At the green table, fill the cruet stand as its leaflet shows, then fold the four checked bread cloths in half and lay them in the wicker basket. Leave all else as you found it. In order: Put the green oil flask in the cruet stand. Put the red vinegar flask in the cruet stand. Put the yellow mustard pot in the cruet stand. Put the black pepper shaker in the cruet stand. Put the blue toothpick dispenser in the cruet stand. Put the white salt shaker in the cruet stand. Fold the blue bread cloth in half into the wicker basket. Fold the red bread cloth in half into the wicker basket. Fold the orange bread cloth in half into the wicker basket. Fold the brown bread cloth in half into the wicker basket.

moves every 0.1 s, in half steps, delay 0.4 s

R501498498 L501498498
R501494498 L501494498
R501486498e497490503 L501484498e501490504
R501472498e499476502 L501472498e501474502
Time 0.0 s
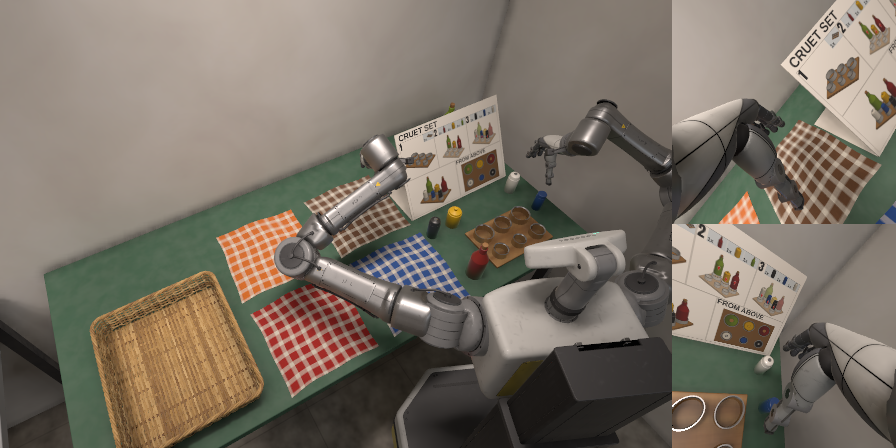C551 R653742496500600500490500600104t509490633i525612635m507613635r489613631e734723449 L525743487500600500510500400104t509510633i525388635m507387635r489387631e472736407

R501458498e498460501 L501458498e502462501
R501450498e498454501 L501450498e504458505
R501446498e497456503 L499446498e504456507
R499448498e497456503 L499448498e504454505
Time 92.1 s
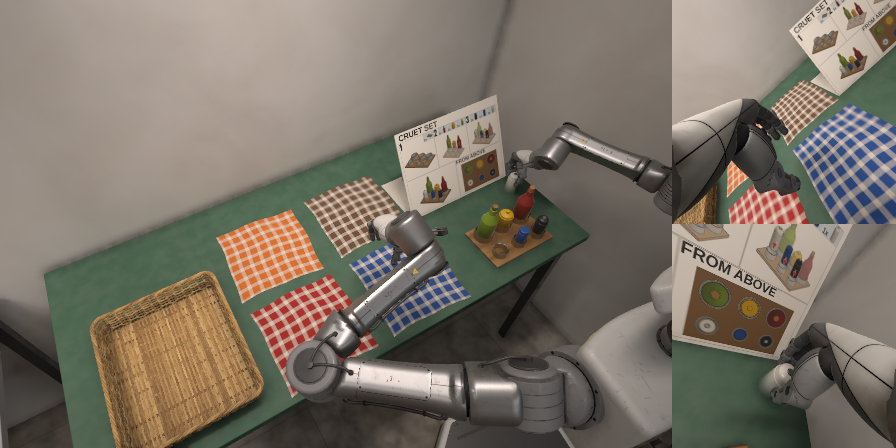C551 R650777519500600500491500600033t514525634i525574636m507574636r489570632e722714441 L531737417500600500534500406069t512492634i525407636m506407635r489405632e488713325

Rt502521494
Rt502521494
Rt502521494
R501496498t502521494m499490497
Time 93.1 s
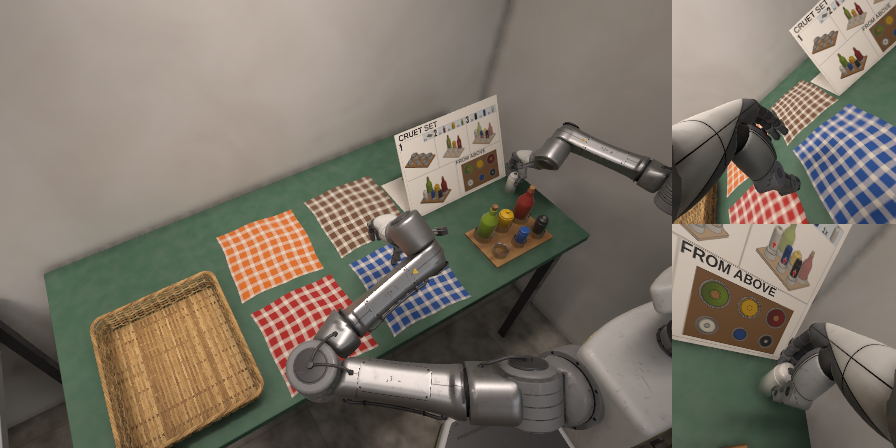C551 R650776519500600500491500600030t515527634i525573636m506574636r489567632e723714441 L531737417500600500534500406069t512492634i525407636m506407635r489405632e488713325

R501422498t502521494
R501418498t502521494e495470505
R499414498t502521494i498487496e491470507
R499414498t502521494
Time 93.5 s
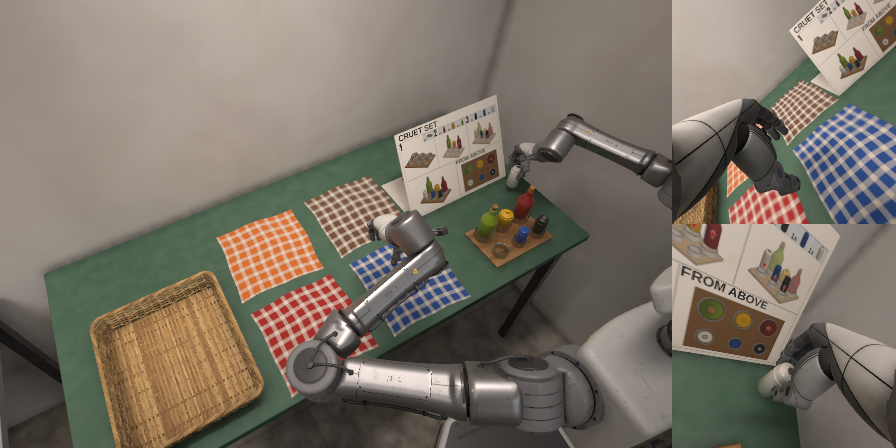C551 R650766519500600500492500600030t515527634i525573636m506574636r489567632e724708442 L531737417500600500534500406069t512492634i525407636m506407635r489405632e488713325

R500416492t502521494
R496418485t502521494
R488428466t502521494m500491497
R483440449500502500500t502522494
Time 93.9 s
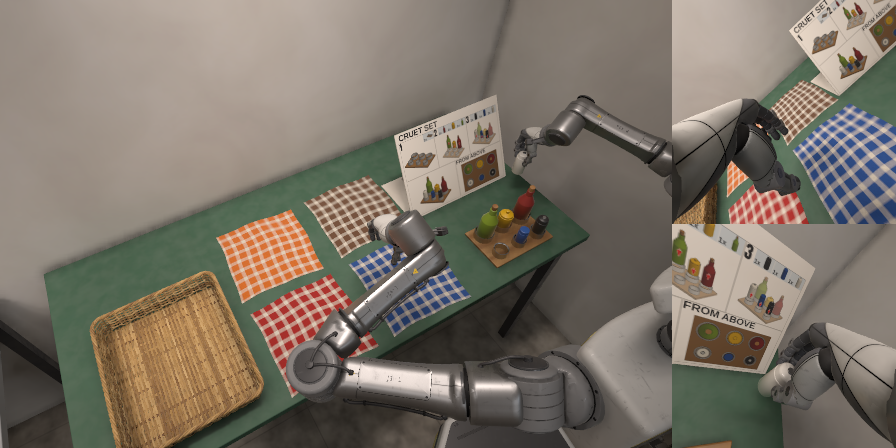C551 R650749519499600500492500600030t515527634i525573636m506574636r489567632e724700443 L531737417500600500534500406069t512492634i525407636m506407635r489405632e488713325

R480460435499504498500t502522494
R475478426499504498500t502522494
R471490421500504500500t502522494
R471496419500504500500t502522494
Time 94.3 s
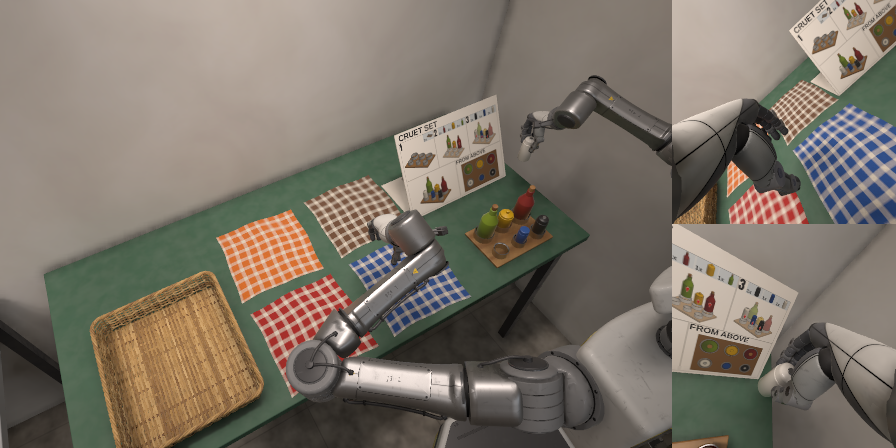C551 R648733515500600500492500600030t515527634i525573636m506574636r489567632e725693442 L531737417500600500534500406069t512492634i525407636m506407635r489405632e488713325

R473498420498504501500t502522494
R473498420498504501500t502522494
R473498420t502522494e483504507
R471498419498504499500t502522494e476504509
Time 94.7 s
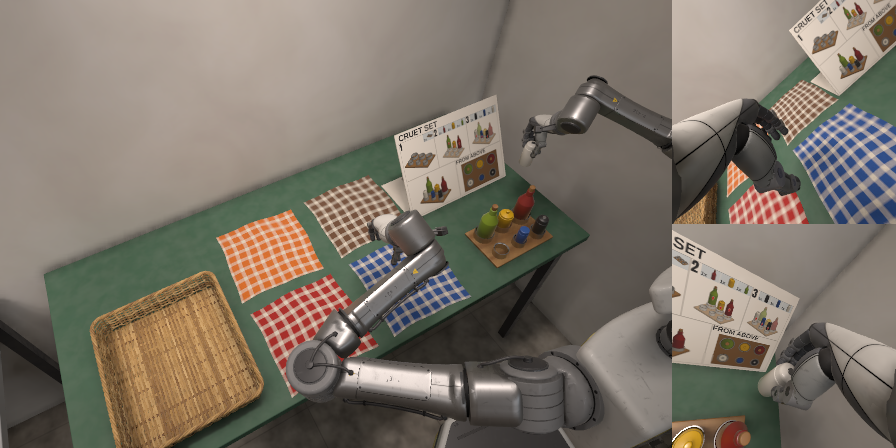C551 R644729501500600501495499600030t515527634i525573636m506574636r489567632e726690442 L531737417500600500534500406069t512492634i525407636m506407635r489405632e488713325

R471498419498504499500t502522494e472504510 Le501498502
R471498419498504501500t502522494
R471496421500504500500t502522494
R473500418t502522494e465474510
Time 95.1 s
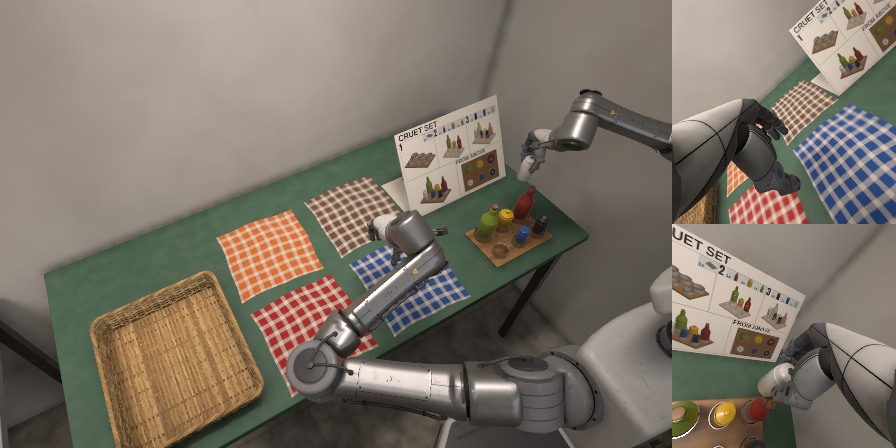C551 R638728483500600501498499600030t515527634i525573636m506574636r489567632e724690443 L531737417500600500534500406069t512492634i525407636m506407635r489405632e488713325

R471498419498504499500t502522494e463450508
R473502420t501522494e456446506
R474520428498506501500t501522494e450456506
R479540439498508501500t501522494e452466505
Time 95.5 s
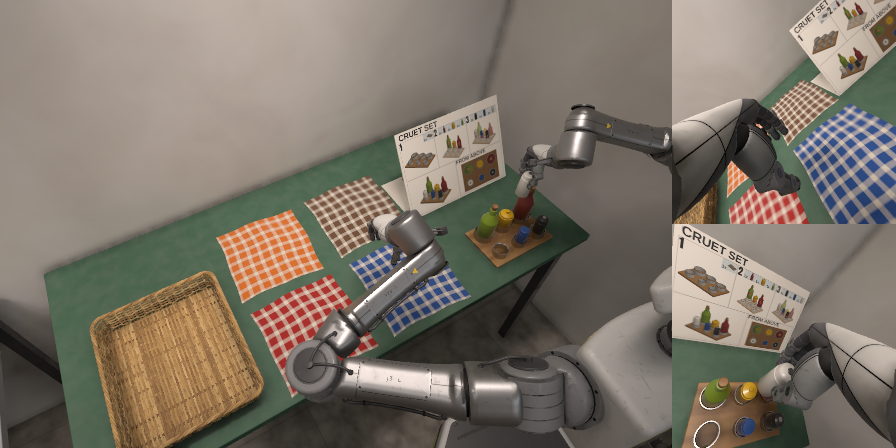C551 R632728466500600501501499600030t515527634i525573636m506574636r489567632e717687445 L531737417500600500534500406069t512492634i525407636m506407635r489405632e487712325

R488560464498510501500t501522494e460482505
R496572485500512500500t501522494e467506507
R499576496500512500500t501522494e474530510
R502572499500510500500t501522494
